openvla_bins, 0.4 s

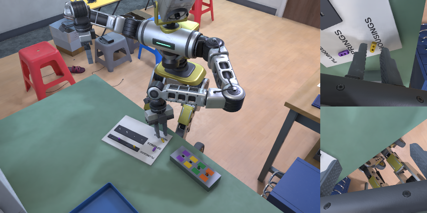R -325 -240 1175, 0 73 68, -31 -65 70, 110. L 6 117 1103, 10 87 48, 92 -27 28, 22. Base. Camera 879, -1 -73 -68

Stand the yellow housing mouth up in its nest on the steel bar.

128 128 128 128 128 128 255 128 138 137 128 128 128 51 128 128 128
